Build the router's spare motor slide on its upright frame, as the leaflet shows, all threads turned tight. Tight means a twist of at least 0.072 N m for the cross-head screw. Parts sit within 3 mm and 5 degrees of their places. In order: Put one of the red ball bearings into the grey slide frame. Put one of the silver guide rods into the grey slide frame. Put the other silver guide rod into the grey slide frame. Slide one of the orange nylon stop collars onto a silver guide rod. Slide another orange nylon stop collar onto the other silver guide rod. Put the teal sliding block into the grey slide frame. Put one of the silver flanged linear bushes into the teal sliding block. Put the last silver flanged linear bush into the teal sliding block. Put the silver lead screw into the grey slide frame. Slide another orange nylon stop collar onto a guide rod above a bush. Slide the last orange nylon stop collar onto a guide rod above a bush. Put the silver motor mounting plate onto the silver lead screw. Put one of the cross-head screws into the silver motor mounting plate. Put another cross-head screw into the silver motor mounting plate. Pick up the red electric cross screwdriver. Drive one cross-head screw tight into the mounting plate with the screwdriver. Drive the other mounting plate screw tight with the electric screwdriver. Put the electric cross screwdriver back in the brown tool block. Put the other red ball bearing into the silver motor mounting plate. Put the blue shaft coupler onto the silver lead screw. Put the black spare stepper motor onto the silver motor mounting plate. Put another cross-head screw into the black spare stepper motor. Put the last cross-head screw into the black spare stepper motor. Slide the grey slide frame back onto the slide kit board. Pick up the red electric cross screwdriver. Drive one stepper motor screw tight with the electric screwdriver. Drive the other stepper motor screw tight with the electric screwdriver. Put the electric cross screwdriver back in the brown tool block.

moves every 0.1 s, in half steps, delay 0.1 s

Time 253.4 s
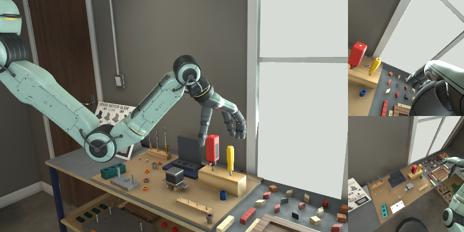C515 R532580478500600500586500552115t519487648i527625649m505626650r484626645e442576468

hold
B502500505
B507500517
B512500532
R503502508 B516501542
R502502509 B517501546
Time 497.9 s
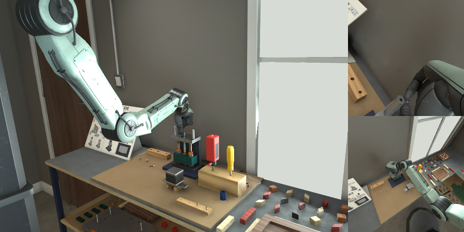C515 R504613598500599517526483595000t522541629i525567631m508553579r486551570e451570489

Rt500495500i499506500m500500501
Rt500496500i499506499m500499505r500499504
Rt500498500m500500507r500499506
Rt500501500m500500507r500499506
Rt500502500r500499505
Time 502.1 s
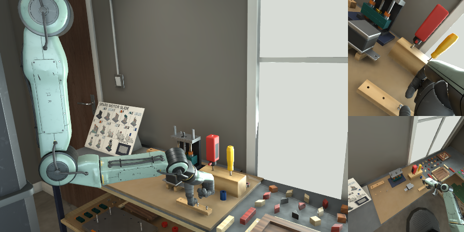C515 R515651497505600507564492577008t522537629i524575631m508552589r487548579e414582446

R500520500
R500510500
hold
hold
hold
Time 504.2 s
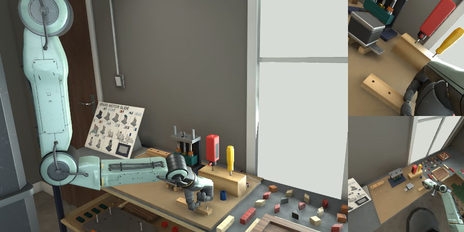C515 R514654497505600507564491577000t522543628i525566630m508553580r487549572e414582446

R500492500t501503499r500501499
R500486500
R500478500
R496462515500494500500
R492448539500484500500
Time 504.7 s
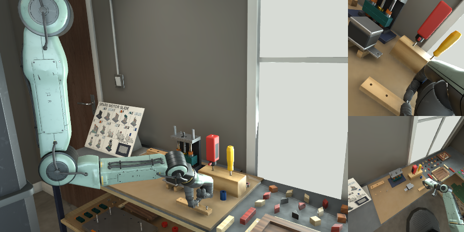C515 R514650497505600507563491577000t522543628i525566630m508553580r487550570e414582446

R486438558502478499500i500498499
R484434568502476499500
R482434572500474500500
R483434573501472502500
R487434575501472502500m500501499
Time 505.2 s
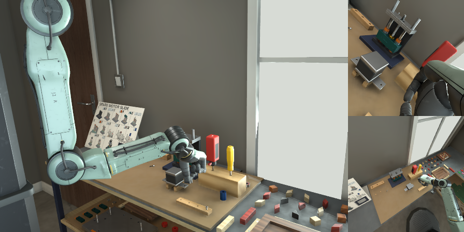C515 R510633515505600508545491589000t522543628i525566630m508553580r487550570e418583447

R491436577501472502500
R496440581501472502500
R504444585501472502500
R514448588502472503500
R518450587504472502500
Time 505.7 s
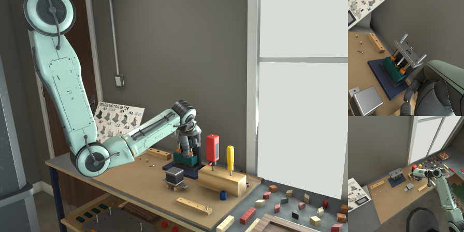C515 R509615539502600509517491598000t522543628i525566630m508554579r487550570e438581458

R519452588503472500500
R519454588501474502500
R521454587501474502500
R519452588503474500500
R521456587503474500500
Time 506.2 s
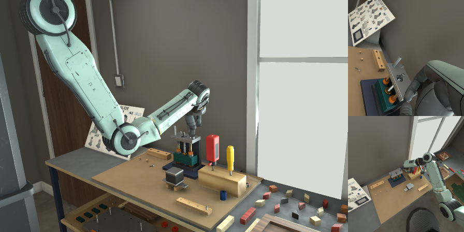C515 R514603561499600510494490599000t522543628i525566630m508554579r487550570e454574473

R522460589503472500500
R523488580502478499500
R523532563502486499500
R519558541502492499500
R511556522
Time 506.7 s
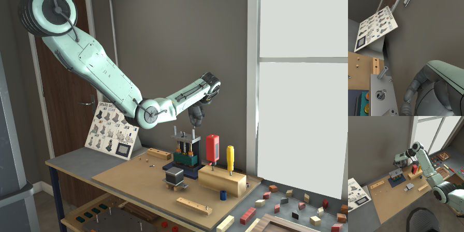C515 R520604583497600509473490596000t522543628i525566630m508554579r487550570e471558493

R506542508
R502526499
R502512496
hold
hold
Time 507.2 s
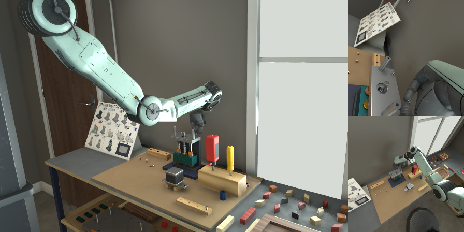C515 R521610584497599510473489596000t522543628i525566630m508554579r487550570e472557493

R500500500
hold
R498502501
R497506500500500503500
R497506500
R500506500500500503500
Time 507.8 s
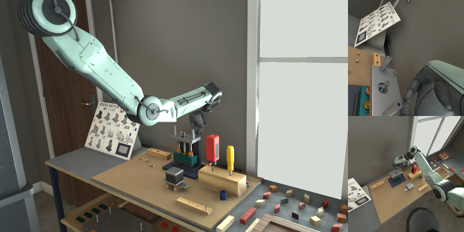C515 R520611584496599510474489596000t522543628i525566630m508554579r487550570e472557493

R500506500
R500504500
Rt500502500m500499501
R500502500i500498500m500499502r500500501
Rt500499501i500501501m500499511r500498509
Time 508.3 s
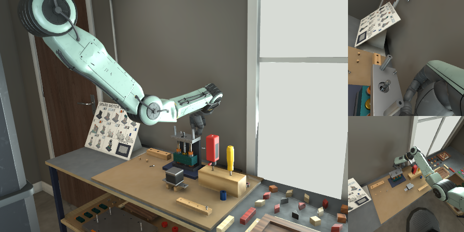C515 R520612584495599510474489596000t523545627i525564630m508553579r487550570e472557493

Rt500503501i500498501
Rt500504501
Rt500504500
Rt500501499
Rt500502498i501497498m500500498r500501498
Rt500502499m500500496r500500497
R499504498r500500496
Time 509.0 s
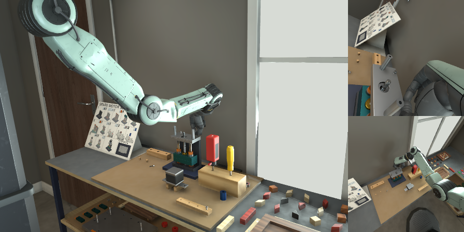C515 R520612584495599510474489596000t522547628i525563631m508552589r487548579e472557493

Rm500500496r500500497
Rm500500497r500501497
Rm500500497
R500496500
R500490500
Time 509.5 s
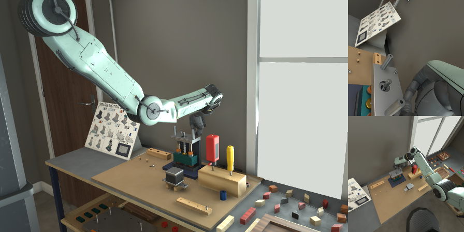C515 R520612584495599510474489596000t522547629i526563630m508552583r487549574e472557493

R500480500
R500470500
R502466499500502500500t500501499i500498499
R506468498497506500500
R506480498497508500500
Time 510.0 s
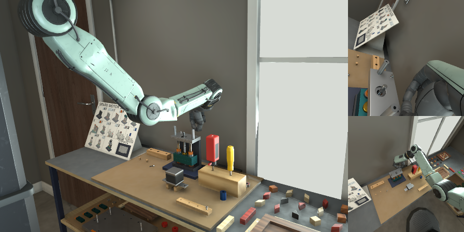C515 R520606584496599510474489596000t522547629i525563630m508552582r487549573e472557493

R503492500
hold
hold
hold
R499498498
Re501506502
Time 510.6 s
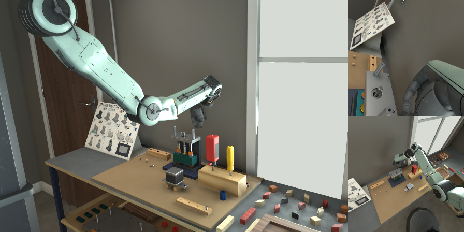C515 R521604584496600509478490597000t522547628i525563630m508552582r487549573e472557493

R500498500e502512503
Re504518505
Re504524505
Re504528505
Re505530506
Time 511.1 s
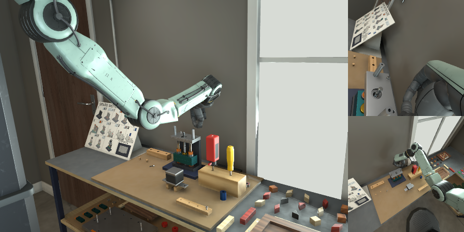C515 R521603584496600509478490597000t522547628i525563630m508552582r487549573e472563493

Re506530505
Re508530507
Re508530507
R500500500e508530507
Re508528507
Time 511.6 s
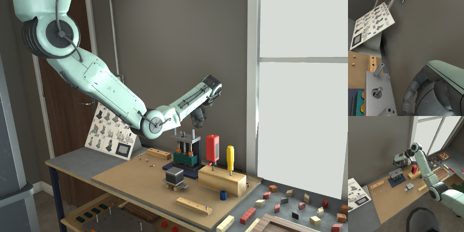C515 R521603584496600509478490597000t522547628i525563630m508552582r487549573e474572495

Re508526507
R500500500e508522507
Re506516505
R500502500
R500502500e502504503
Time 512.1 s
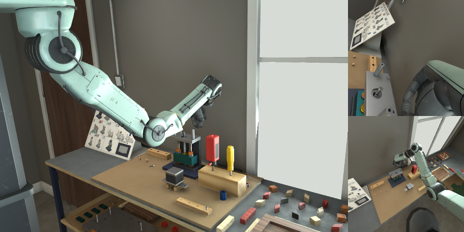C515 R521603584496600509478490597000t522547628i525563630m508552582r487549573e475577496

hold
hold
hold
hold
Rt505501501i499505504m500500502
Rt529515501i497529513m499499520r500498509
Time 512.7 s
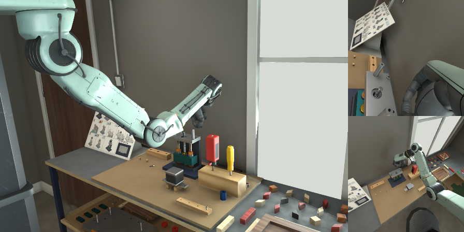C515 R521604584496600509478490597000t523547629i525564631m508552583r487549573e475577496

Rt547532492i498571509m496531559r499506543
Rt547548477i503587490m496594558r494554568
Rt524554466i511567478m499627513r494618535
Rt498548465m501594478r497611497
Rt491527480i507511491m502529484r494559478
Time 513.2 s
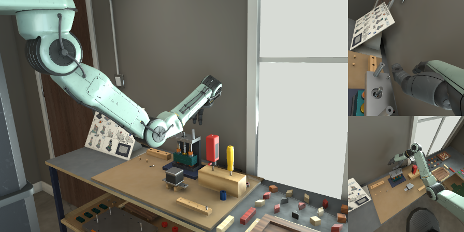C515 R521604584496600509478490597037t580613596i531664625m505674632r481654633e475577496

Rt493509493i503504495m500501499r497516487
Rt496495508i503493506m500462521r497491507
Rt491485517i503481515m500402510r503432523
Rt481478520i503474519m501381459r507384490
Rt475479515i501474516m502421429r508399440
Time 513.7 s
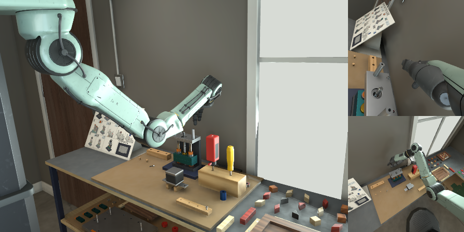C515 R521604584496600509478490597000t565612603i536653633m505598648r481620644e475577496

Rt479489507m501476443r503454429
Rt490495502
Rt496497501m500501494r500501489
Rt500496501
R508508497496508498500t500497500r500500499
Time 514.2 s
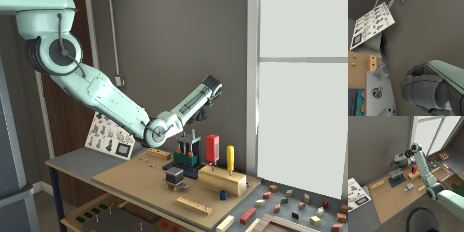C515 R521604584496600509478490597000t541596613i537632645m507548578r486545571e475578496

R521520494490522497500
R525530493487530500500
R528532494487534500500
R528532494486534498500
R528532494486532498500
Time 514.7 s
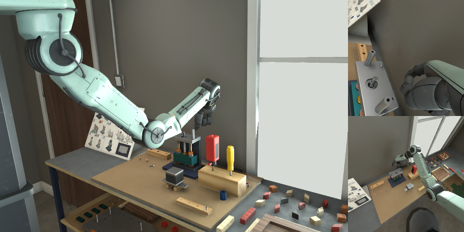C515 R527610582498600500502500600000t541593613i537632645m507549578r486545571e474579496

R524532495487532500500
R522534496487534500500
R518536497487534500500
R516538498487532502500
R513538498488532504500
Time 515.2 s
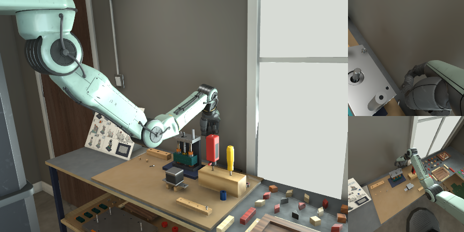C515 R534621580493599486535515592000t541593613i537632645m507549578r486545571e472578499

R510540500488532504500
R506544501488532504500
R504542502488532504500
R503542500489534506500
R503544500490534507500
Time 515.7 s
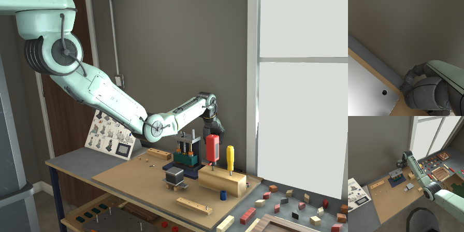C515 R535632580483596479559527577000t541593613i537632645m507549578r486545571e472575502

R503544500490530507500
R503540500492528506500
R503532500494524505500
R500522500495516504500
R500510500498508501500
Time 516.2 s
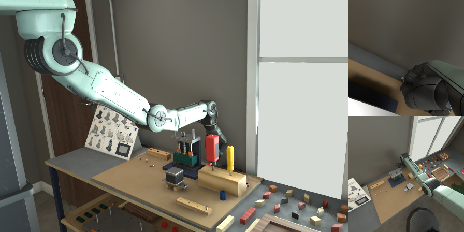C515 R535642580470593478574537556000t541593613i537632645m507549578r486545571e475568508

R500504500500504500500
hold
hold
R500504500
R499510498
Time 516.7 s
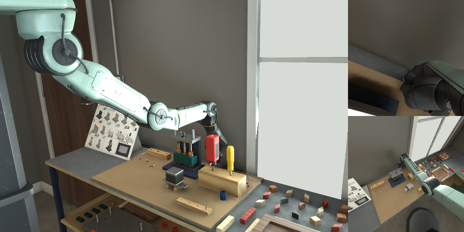C515 R535644580469593478576538553000t541593613i537632645m507549578r486545571e476566509

R498510497
R496508498
R496504498
hold
R499500498
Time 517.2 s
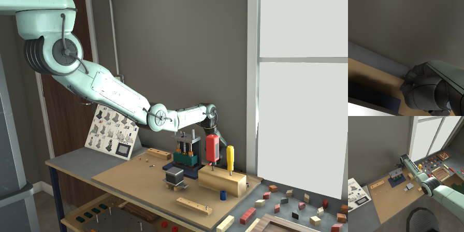C515 R535646579469593478576538554000t541593613i537632645m507549578r486545571e475567508

R498500497
hold
R498502497
R498500497
R498500497
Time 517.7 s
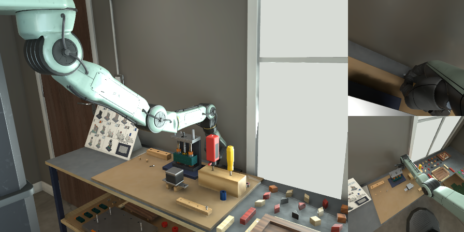C515 R534646578469593478576538554000t541593613i537632645m507549578r486545571e475568508

R498498497
hold
R499500498
hold
hold
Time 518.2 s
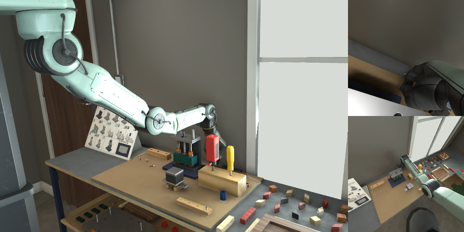C515 R534646578469593478576538554000t541593613i537632645m507549578r486545571e474570507

hold
hold
R500502500
hold
hold
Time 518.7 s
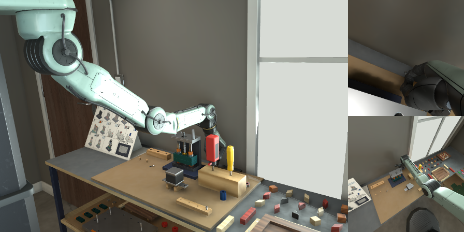C515 R534646578469593478576538554000t541593613i537632645m507549578r486545571e474570507

R500500497
hold
R499502498
R499502498
hold
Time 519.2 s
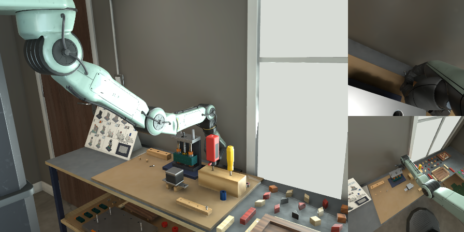C515 R534646577469593478576537554000t541593613i537632645m507549578r486545571e474570506

hold
hold
hold
R499502498i500500499
hold
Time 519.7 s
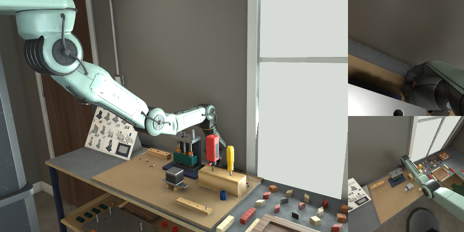C515 R533646577470593478576537554000t541593613i537632645m507549578r486545571e474571506

hold
Ri500498501
hold
hold
hold
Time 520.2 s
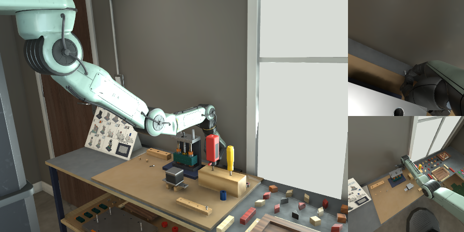C515 R533646577470593478576537554000t541593613i537632645m507549578r486545571e474571506

hold
R499502498
Ri499498501
R499502498
R498502497
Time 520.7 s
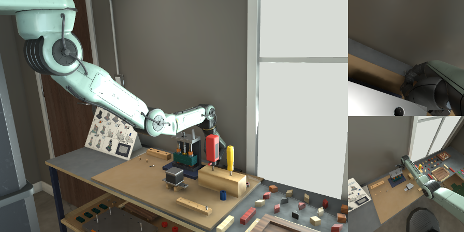C515 R533646577470593479576537554000t541593613i537632645m507549578r486545571e474571506

hold
R499502496
R499502496
hold
hold
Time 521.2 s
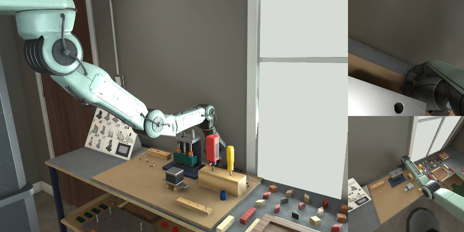C515 R533646577470593479576537554000t541593613i537631645m507549578r486545571e473572505

R499504498
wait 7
Ri500500501
hold
hold
R500502500i500499500
Ri500498500
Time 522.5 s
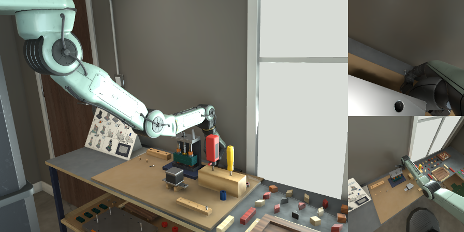C515 R533646577470593479576537554000t541593613i537631646m507549578r486545571e473572505

hold
R498502501i500501499
R500502503
Ri501502499
R500500503
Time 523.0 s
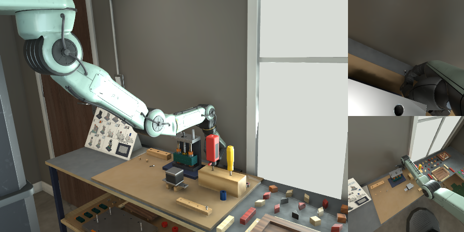C515 R533646577470593479576537554000t541593613i536631645m507549578r486545571e473571506

R500500503
R501500504
hold
R501498502
R501496502
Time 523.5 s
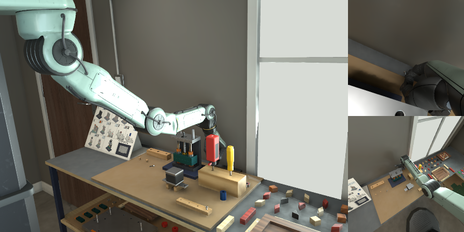C515 R533646578469593478576538554000t541593613i537632645m507549578r486545571e474570506

hold
R500496500
R498490497i499500500
R498486494
R498484494
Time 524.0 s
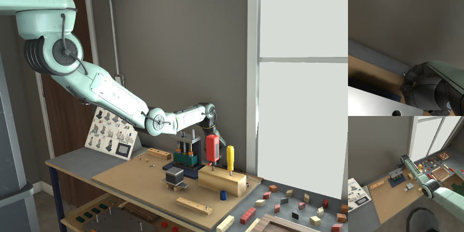C515 R533644577469593478576538554000t541593613i537632645m507549578r486545571e474571506

R498484494
hold
R499498498
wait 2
Ri498499501
Ri498504499
hold
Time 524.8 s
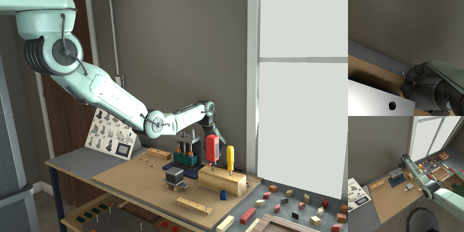C515 R533642576469593478576538554000t541593613i536632645m507549578r486545571e473572505

Ri498504498
Ri498504498
hold
Ri498504498
Ri498503498
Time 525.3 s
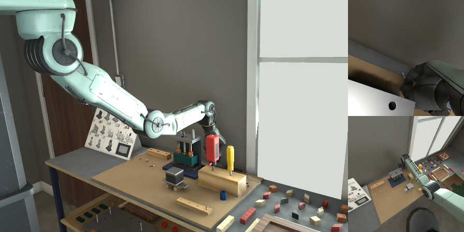C515 R533642576469593478576538554000t541593613i533639642m507549578r486545571e473572505

Ri498503498
Ri499503498
Ri499502499
hold
Ri500503499
R498500501501504502500
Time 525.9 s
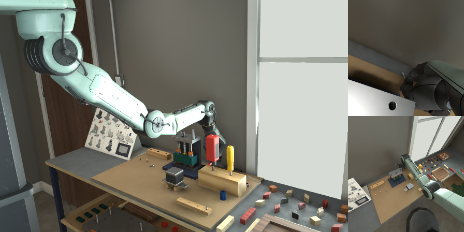C515 R533642576469593478576538554000t541593613i530644640m507549578r486545571e473572505

R496500505502508506500i500504498
R493498508503516510500i500504498
R491496512504524515500i500504498
R488496514506528518500
R486498515506528518500
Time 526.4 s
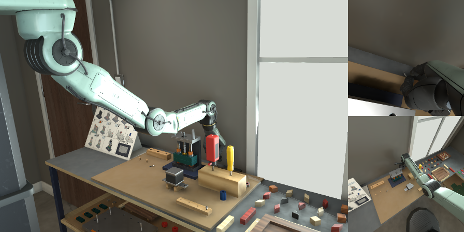C515 R531642578460590484578543545000t541593613i530650636m507549578r486545571e475570506

R487498512508528517500i500501499
R488496511508526514500
R490500507506520511500i500502498
R493500508503512508500i500504497
hold
